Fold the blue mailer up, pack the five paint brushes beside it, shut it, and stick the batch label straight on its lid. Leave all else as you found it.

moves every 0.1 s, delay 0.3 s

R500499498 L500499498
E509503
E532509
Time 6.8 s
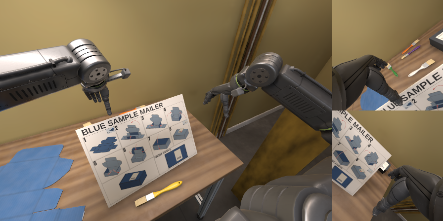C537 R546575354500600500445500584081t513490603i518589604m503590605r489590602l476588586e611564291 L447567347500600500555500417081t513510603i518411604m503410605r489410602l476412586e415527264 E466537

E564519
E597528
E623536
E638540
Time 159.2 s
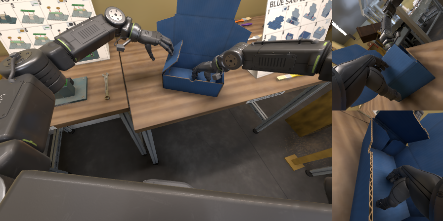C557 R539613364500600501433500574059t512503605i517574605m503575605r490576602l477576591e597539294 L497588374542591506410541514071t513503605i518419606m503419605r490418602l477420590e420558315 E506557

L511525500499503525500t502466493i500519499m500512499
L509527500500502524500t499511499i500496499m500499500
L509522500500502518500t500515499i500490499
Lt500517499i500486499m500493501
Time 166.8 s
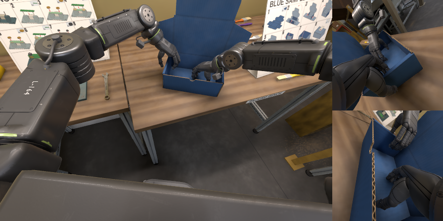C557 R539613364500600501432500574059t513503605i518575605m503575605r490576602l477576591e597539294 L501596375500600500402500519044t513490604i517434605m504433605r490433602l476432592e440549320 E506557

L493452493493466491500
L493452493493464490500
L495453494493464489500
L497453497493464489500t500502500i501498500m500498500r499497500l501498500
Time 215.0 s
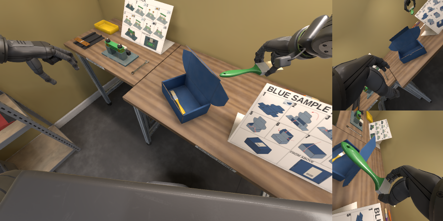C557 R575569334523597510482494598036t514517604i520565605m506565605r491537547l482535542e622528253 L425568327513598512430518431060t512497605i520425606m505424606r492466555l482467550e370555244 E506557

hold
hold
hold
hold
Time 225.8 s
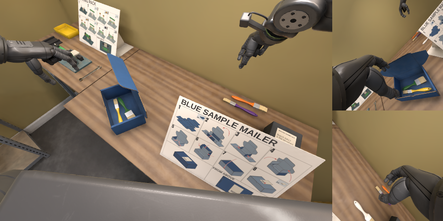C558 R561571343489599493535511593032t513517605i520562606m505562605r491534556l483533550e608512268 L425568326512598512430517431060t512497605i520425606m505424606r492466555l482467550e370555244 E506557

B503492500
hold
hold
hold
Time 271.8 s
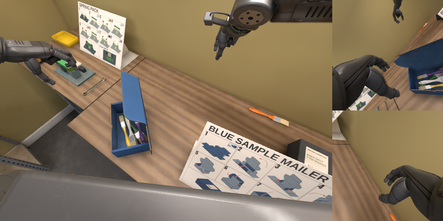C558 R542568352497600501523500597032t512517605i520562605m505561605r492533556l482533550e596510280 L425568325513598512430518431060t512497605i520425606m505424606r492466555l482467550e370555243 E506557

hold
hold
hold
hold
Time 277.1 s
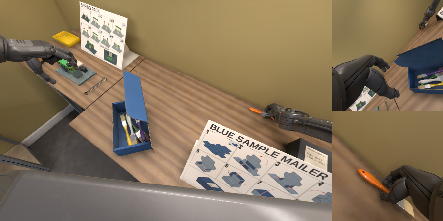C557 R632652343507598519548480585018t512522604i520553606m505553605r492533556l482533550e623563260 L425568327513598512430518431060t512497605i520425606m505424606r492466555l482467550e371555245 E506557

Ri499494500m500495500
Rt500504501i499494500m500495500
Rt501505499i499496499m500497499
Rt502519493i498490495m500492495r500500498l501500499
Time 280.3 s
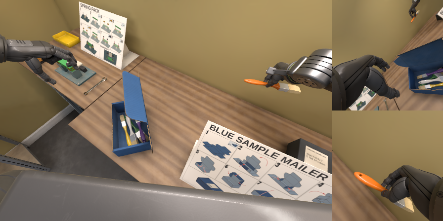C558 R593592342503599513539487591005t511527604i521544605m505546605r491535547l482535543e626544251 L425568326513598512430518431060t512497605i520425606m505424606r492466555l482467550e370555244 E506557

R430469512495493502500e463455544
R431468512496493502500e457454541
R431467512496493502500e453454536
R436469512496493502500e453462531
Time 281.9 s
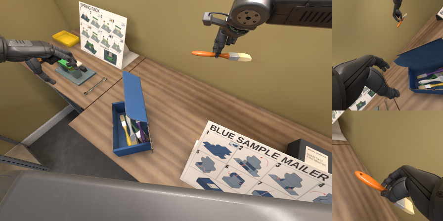C558 R542569352497600501523500597006t512527604i521544606m505546605r491536547l482535543e599516283 L425568326513598512430518431060t512497605i520425606m505424606r492466555l482467550e371555244 E506557

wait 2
B500501499
R501499499 B498504496
B496509492
B494514487
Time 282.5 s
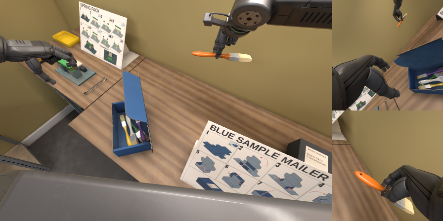C558 R542569352497600501523500597006t512527604i521544606m505546605r491536547l482535543e599516283 L425568326513598512430518431060t512497605i520425606m505424606r492466555l482467550e371555244 E506557

B492519482
B491524478
B489529474
B487533470
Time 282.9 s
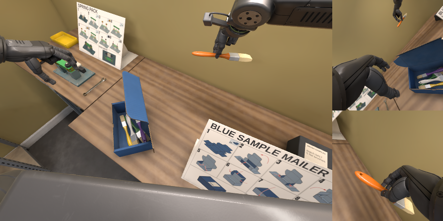C558 R542569352497600501523500597006t512527604i521544606m505546605r491536547l482535543e598516281 L425568326513598512430517431060t512497605i520425606m505424606r492466555l482467550e369555244 E506557

B486537466
B485541463
B483545459
B481549456
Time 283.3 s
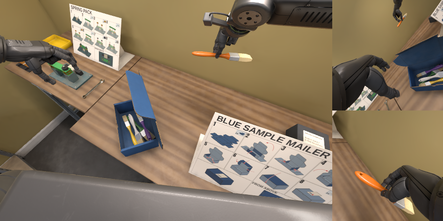C558 R542569352497600501523500597006t512527604i521544606m505546605r491536547l482535543e599516283 L425568326513598512430518431060t512497605i520425606m505424606r492466555l482467550e370555244 E506557

B481552453
B480555450
B479558447
B478560445
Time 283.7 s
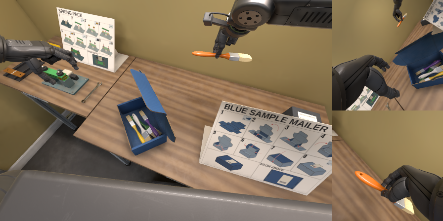C558 R542569352497600501523500597006t512527604i521544606m505546605r491536547l482535543e597516280 L425568326513598512430518431060t512497605i520425606m505424606r492466555l482467550e368555245 E506557

B478562443
B477564442
B477566441
B477567440
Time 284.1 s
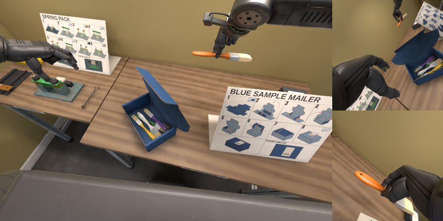C558 R542569352497600501523500597006t512527604i521544606m505546605r491536547l482535543e597516280 L425568326513598512430518431060t512497605i520425606m505424606r492466555l482467550e367555246 E506557

B476567439
Rt508535481i494482490 B476567439
B476567439
B476567439
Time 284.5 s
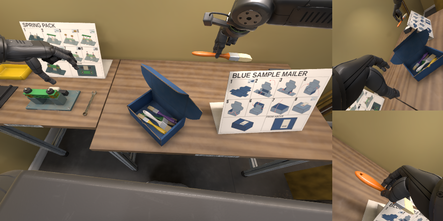C557 R542569352497600501523500597006t512527604i521544606m505546605r491536547l482535543e597516280 L425568326513598512430518431060t512497605i520425606m505424606r492466555l482467550e367555246 E506557

B477566440
B477564441
B478563443
B478561445
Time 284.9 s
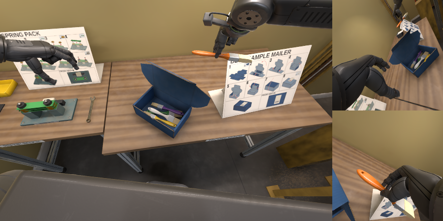C557 R542569352497600501523500597005t514527604i521545606m505545605r491536547l482535543e599516283 L425568326513598512430518431060t512497605i520425606m505424606r492466555l482467550e371555244 E506557

Rt504535482i495480490m499485491 B479558447
B480556449
B480553452
B481550455
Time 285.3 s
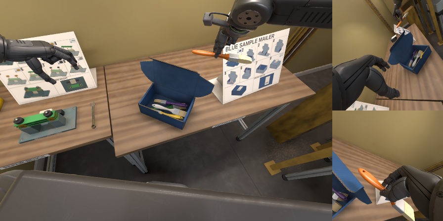C557 R542569352497600501523500597005t515527604i521545606m505544605r491536547l482535543e599516283 L425568326513598512430518431060t512497605i520425606m505424606r492466555l482467550e371555244 E506557

B483546458
B484542461
Rt503534482i496479489 B485538465
B487534469
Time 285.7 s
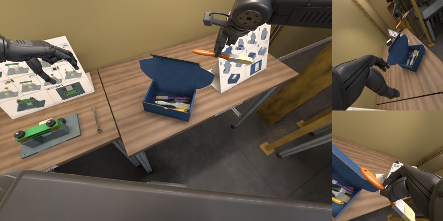C558 R542569352497600501523500597005t515527604i519546606m505544605r491536547l482535543e600516283 L425568326513598512430518431060t512497605i520425606m505424606r492466555l482467550e371555244 E506557

B489530473
B490525477
B492521481
Rt502534482i495480490 B494516485
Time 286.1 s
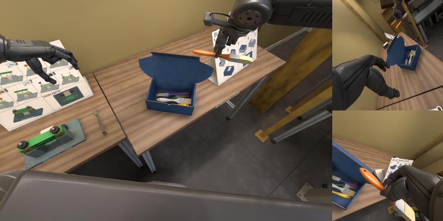C558 R543569352497600501523500597005t514527604i520546606m505544605r491536547l482535543e599516282 L425568326513598512430518431060t512497605i520425606m505424606r492466555l482467550e370555245 E506557

B496511490
B497506494
hold
hold
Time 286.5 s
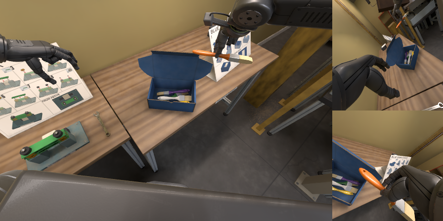C558 R543569352497600501523500597005t514527604i520546606m505545605r491536547l482535543e600516283 L425568326513598512430518431060t512497605i520425606m505424606r492466555l482467550e371555244 E506557

hold
hold
hold
R482518499502497499500
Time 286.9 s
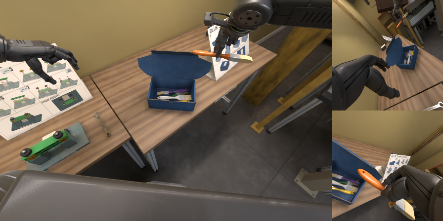C558 R542569352497600501523500597005t513527604i520546606m505545605r491536547l482535543e599516283 L425568326513598512430518431060t512497605i520425606m505424606r492466555l482467550e371555244 E506557

R465537500503493498500
R452552501504491498500
R448556502505490498500e464521535
R449558505505490498500e461525534
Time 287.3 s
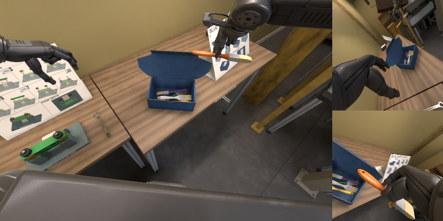C558 R539572353498600502521499598005t513527604i520545606m505545606r491536547l482535543e596517287 L425568326513598512430518431060t512497605i520425606m505424606r492466555l482467550e371555244 E506557

R452558509505490499500e460530532
R457559516505491499500e458536530
R462559522506492500500e460541526
R466560528506493501500e463550522
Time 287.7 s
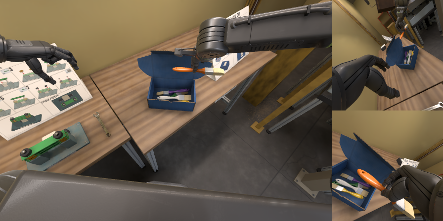C558 R522591354501600506510494599005t513527604i520545606m505545606r491536547l482535543e583525298 L425568326513598512430518431060t512497605i520425606m505424606r492466555l482467550e371555244 E506557

R470561531506494501500e467560517
R478561529505495501500e474566511 Le500500500
R487561524e477565505
R495560517e481556500
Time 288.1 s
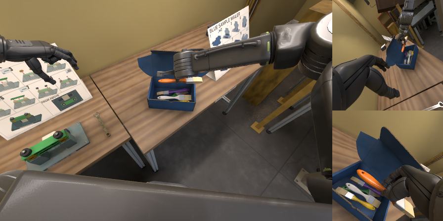C558 R510609362501599511501489599005t512527604i520545606m505546606r491536547l482535543e573536305 L425568326513598512430518431060t512497605i520425606m505424606r492466555l482467550e371555244 E506557

R500558510t503533483m499483489e482548497
R501549505e484538496
R501538501e487528496
R502523500
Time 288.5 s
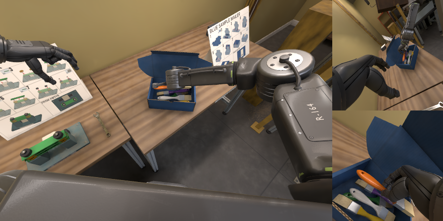C558 R504633371500599514497486599005t512527604i520545606m505546606r491536547l482535543e563561307 L425568326513598512430518431060t512497605i520425606m505424606r492466555l482467550e371555244 E506557

hold
hold
hold
Rt507533483i495482491m498481488
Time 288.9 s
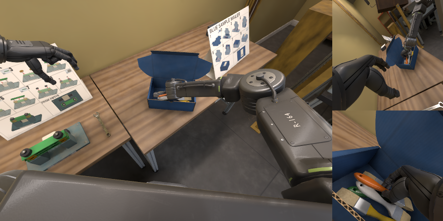C558 R504645373499599515497485599005t510528604i520544606m506547606r491536547l482535543e560568306 L425568326513598512430518431060t512497605i520425606m505424606r492466555l482467550e371555244 E506557

hold
R501499499
hold
hold
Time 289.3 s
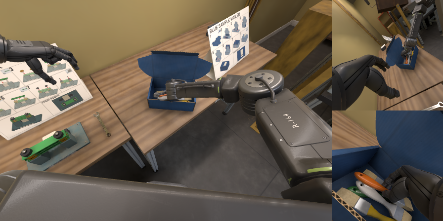C558 R504645373499599516497484599005t510528604i520544606m506547606r491536547l482535543e560568307 L425568326513598512430518431060t512497605i520425606m505424606r492466555l482467550e371555244 E506557

R501500499
R501499499
hold
hold
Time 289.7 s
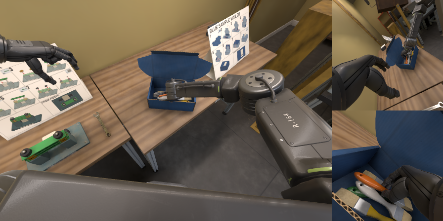C558 R504645373499599515497485599005t510528604i521544606m506547606r491536547l482535543e560567306 L425568326513598512430518431060t512497605i520425606m505424606r492466555l482467550e371555244 E506557

Rt508533483
hold
Rt504518493i497491496m499490494
Rt499500500i500499500m500500501
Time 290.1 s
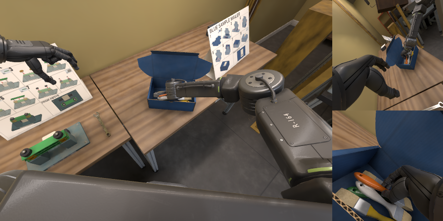C558 R504644373499599515497485599005t510528604i521544606m506547606r491536547l482535543e560567306 L425568326513598512430518431060t512497605i520425606m505424606r492466555l482467550e371555244 E506557

Rt499499500i500501500m500501500
Rt499499500i500502500m500502500
Rt500499499i500502499m500502499
Rt500498499i500503499m500503499
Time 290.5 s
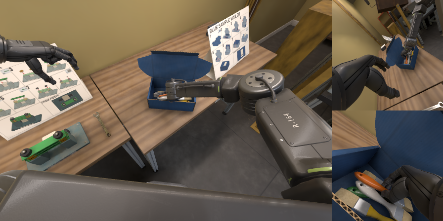C558 R504645373499599515497485599008t511526604i521545606m506548607r491536547l482535543e560567306 L425568326513598512430518431060t512497605i520425606m505424606r492466555l482467550e371555244 E506557

Rt501493500i500511500m500509500r500500501l500500501
Rt501494501i499510500m500508500r500498505l501498503
Rt502498501i499507500m500505500l500498505
Rt501502501r500499503l500499502
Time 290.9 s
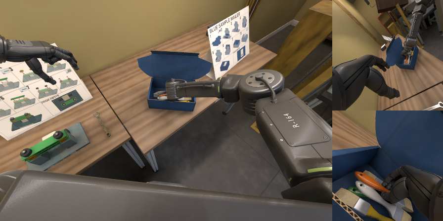C558 R504645373499599515497485599012t511524604i521547605m506550606r491536547l482535543e560567306 L425568326513598512430518431060t512497605i520425606m505424606r492466555l482467550e371555244 E506557

Rt501503500r500500502l500500501
Rr500500502l500500501
Rr500499502
Rr500500502
